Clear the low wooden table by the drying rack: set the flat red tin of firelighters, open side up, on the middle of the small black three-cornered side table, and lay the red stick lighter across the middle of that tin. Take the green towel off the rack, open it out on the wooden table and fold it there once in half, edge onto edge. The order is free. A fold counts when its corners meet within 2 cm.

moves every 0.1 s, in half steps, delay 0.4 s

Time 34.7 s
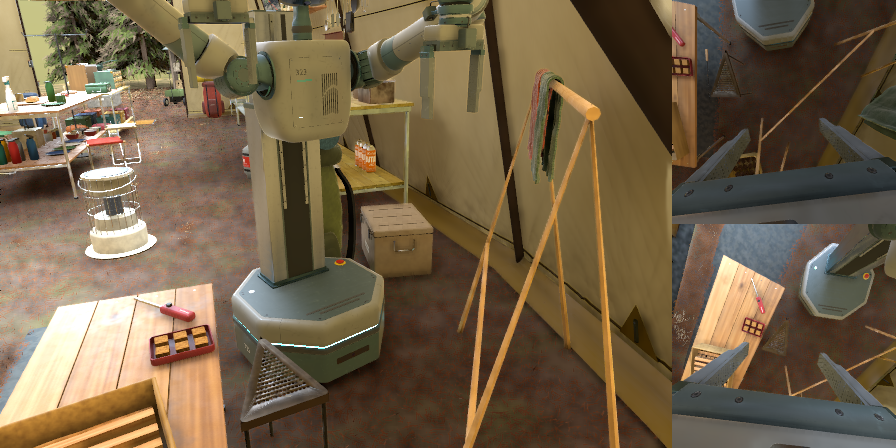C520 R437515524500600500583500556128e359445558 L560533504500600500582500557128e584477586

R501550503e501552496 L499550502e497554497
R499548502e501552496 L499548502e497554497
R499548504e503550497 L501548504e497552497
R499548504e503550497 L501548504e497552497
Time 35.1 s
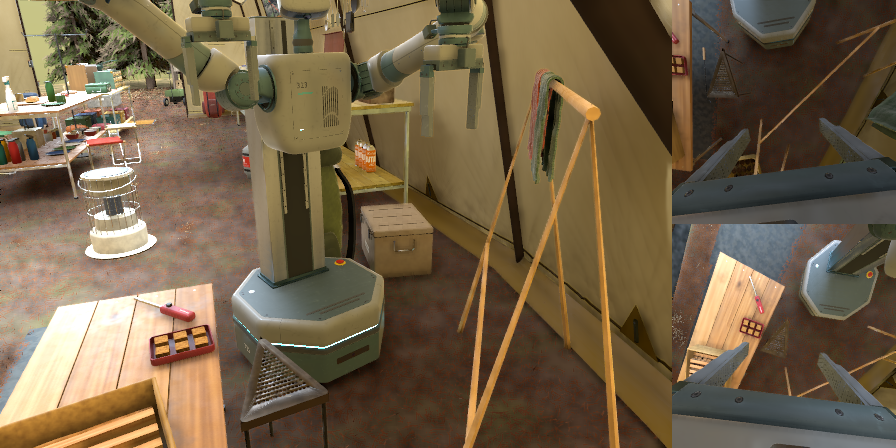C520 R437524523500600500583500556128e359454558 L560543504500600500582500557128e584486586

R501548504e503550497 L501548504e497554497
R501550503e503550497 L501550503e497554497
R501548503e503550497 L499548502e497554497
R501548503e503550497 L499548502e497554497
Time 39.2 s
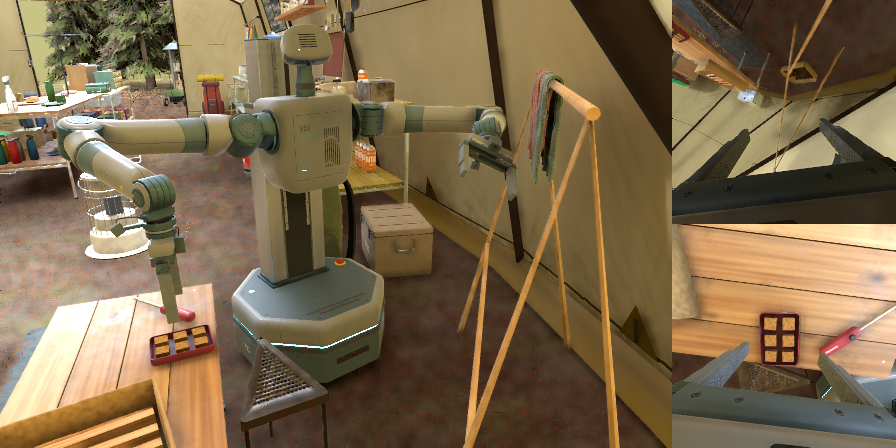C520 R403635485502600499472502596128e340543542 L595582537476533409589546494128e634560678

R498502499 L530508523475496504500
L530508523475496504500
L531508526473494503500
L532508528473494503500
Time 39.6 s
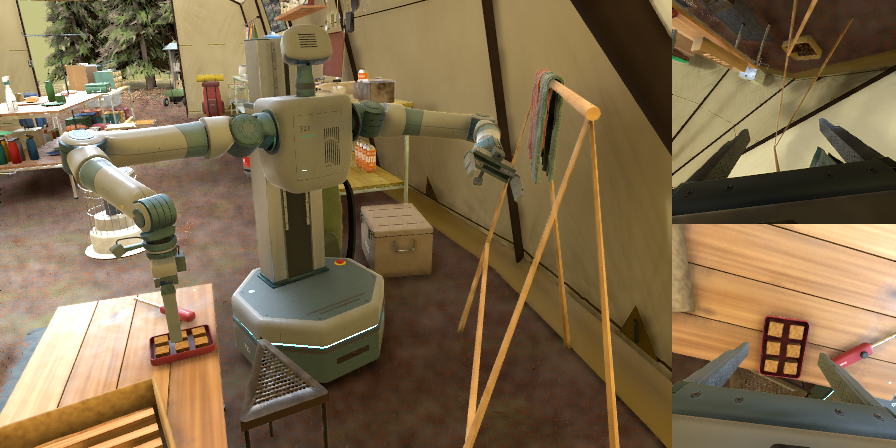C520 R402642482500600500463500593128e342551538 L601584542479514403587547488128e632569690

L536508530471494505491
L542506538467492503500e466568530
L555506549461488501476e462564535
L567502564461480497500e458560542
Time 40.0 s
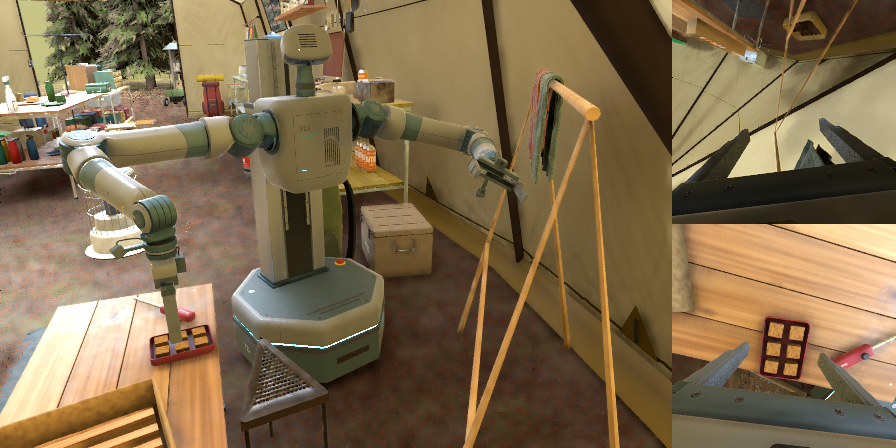C520 R402642482500600500463500593128e342552538 L606585546481498402587547482128e627582696

L573496575460476492479
L577490582463470489500
L578484585469468487479
L576480586471466486500
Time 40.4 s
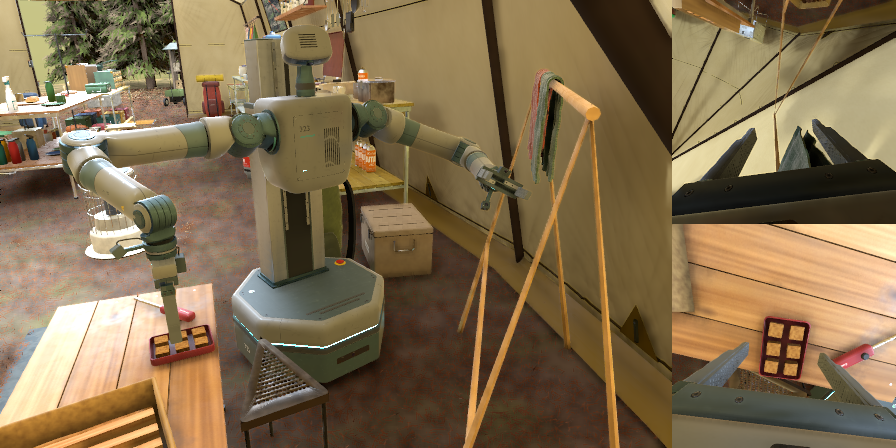C520 R402642482500600500463500593128e342552538 L613587552485481403587544478103e622594702

L572478585474466484490
L561480572477468486500
L548484557483476488500
L530488536488484492500
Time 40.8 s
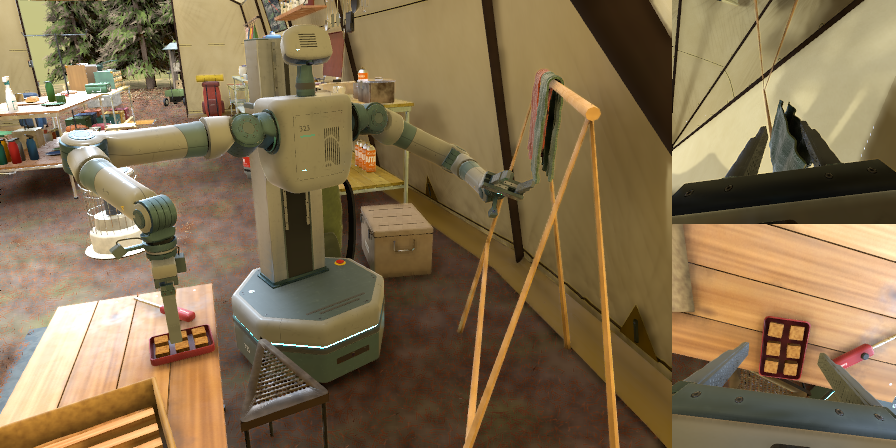C520 R402642482500600500463500593128e342551538 L628585568500459409593533486061e614602711

L515492518
hold
hold
L499498502499500502500
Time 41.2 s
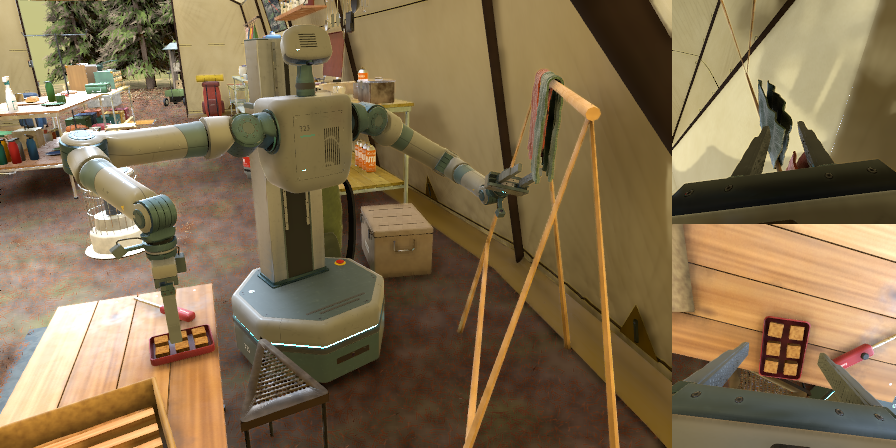C520 R402642482500600500463500593128e342552538 L639582580511448415597524499051e608607718

hold
hold
hold
hold
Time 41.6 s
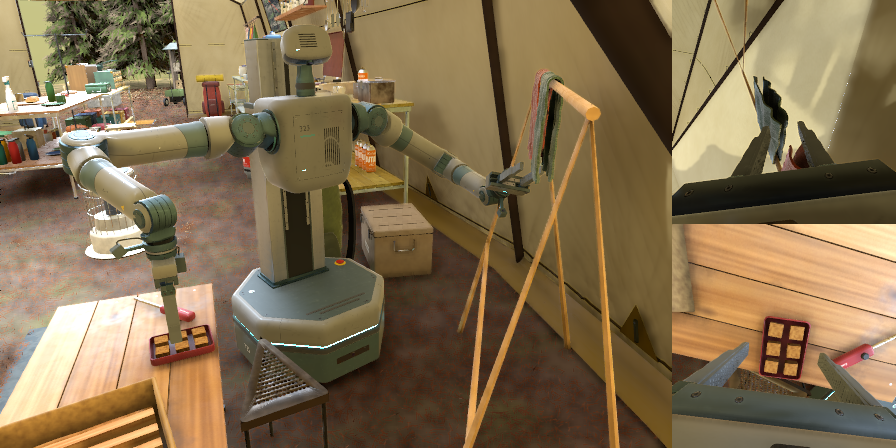C520 R402642482499600500463500593128e343552538 L640582581513446417597523500051e606608718

hold
R499496502
L499496502
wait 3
R499522504
R498546506500498500500
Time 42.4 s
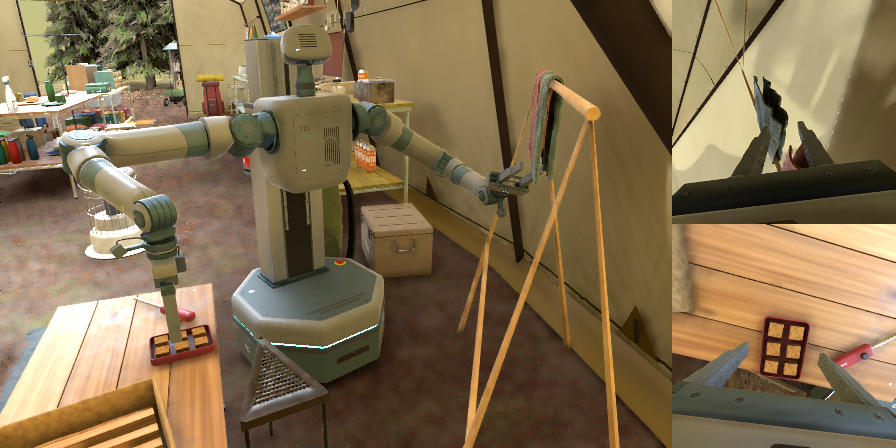C520 R402642482499600500463500593128e342551538 L640582581513446417597523500051e606608718

R498566506
R497568503
R499562502
R499550502
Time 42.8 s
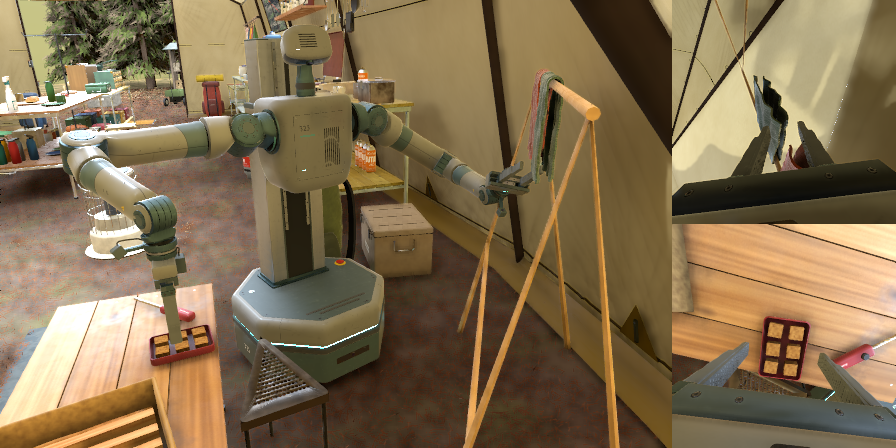C520 R402643482499600500463500593128e342552538 L640581581513446417597523500051e606608718

R499530502
hold
hold
hold
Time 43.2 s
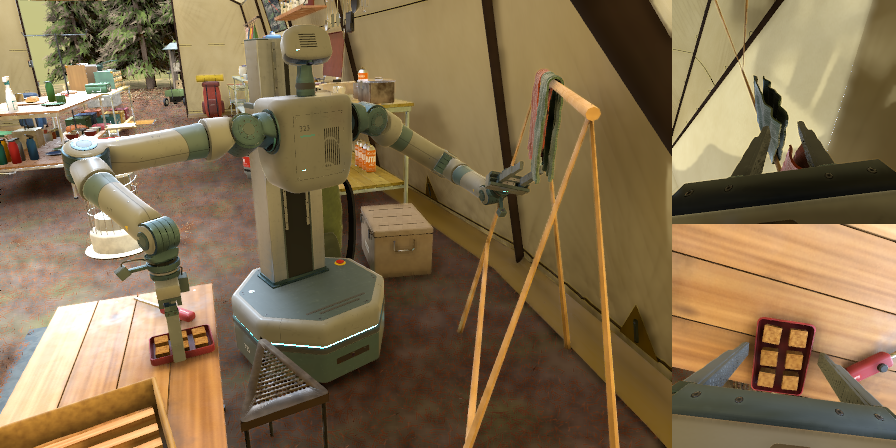C520 R402656482499600500462500593128e344556536 L640581581513447417597523500051e606608718

hold
R499502502500500500464
R499500502
hold
hold
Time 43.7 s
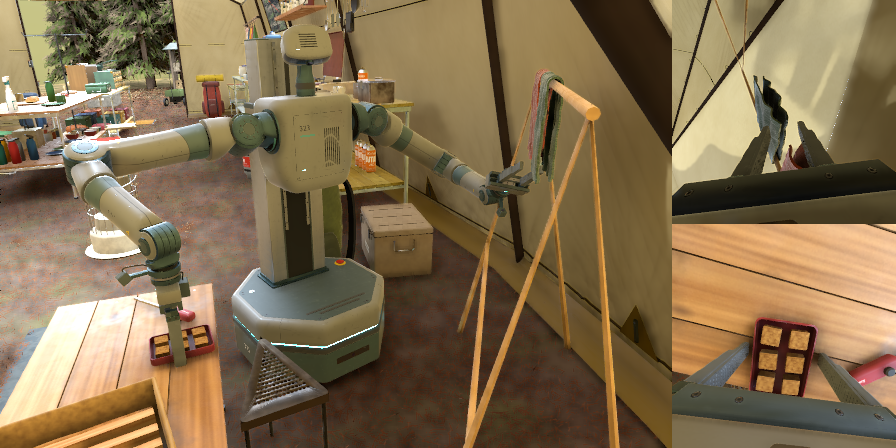C520 R402658483500600500462500593127e344558536 L640582581513446417597523500051e606608718

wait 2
R500478500500500500490
R500452500
R504420499498502499500
R514406503500506500500
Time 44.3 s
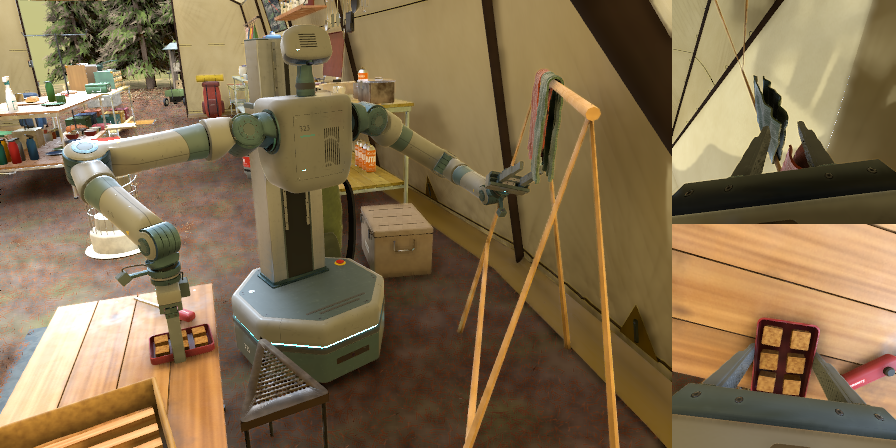C520 R402658483500600500462500593099e344558536 L640581581513446417597523500051e606608718

R535422504500520500500
R556450505500532500500
R571478504500540500500
R576494506500542500500
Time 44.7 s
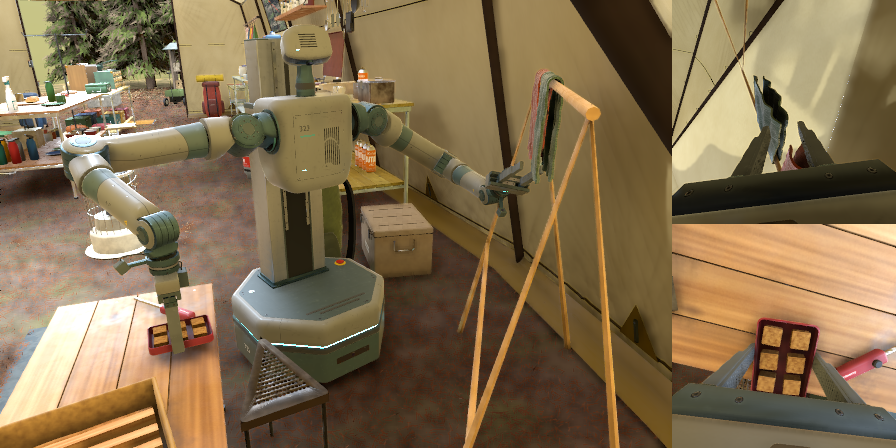C520 R402651483500600500462500593099e343555537 L640581581513447417597523500051e606608718

R580500507500544500500
R578502506500544500500
R579502504500544500500
R578504506500544500500
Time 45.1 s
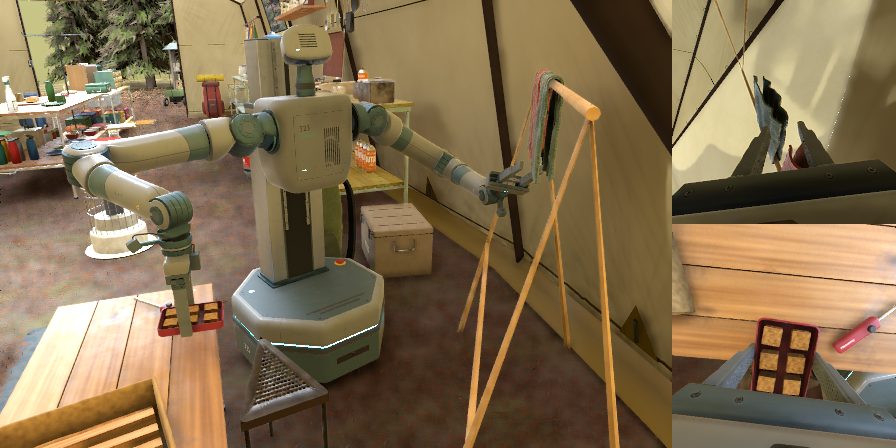C520 R412641483499600500481500598099e345557535 L640582581513447417597523500051e606608718

R579502504500544500500
R578502506501544498500
R578502506499544497500e561548464
R578502506498544499500
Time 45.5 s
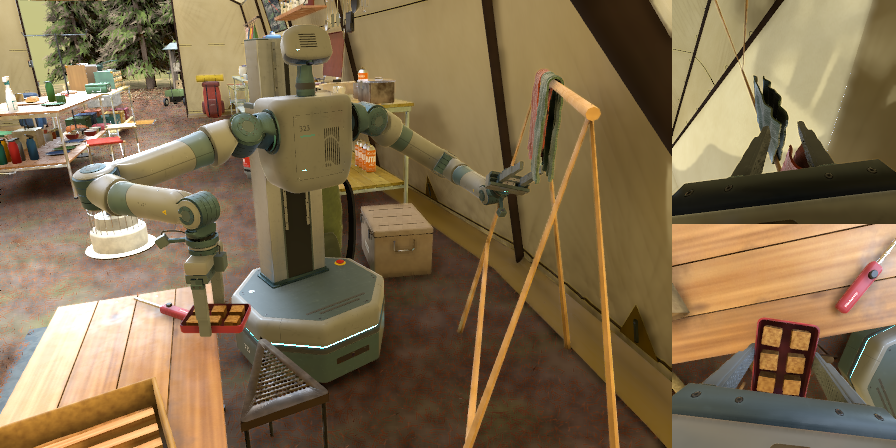C520 R424642484499600500505500600099e352570528 L640582581513447417597524500051e606608718

R578502506500544500500
R578506506500544500500
R576518506500542500500
R572536506500540500500
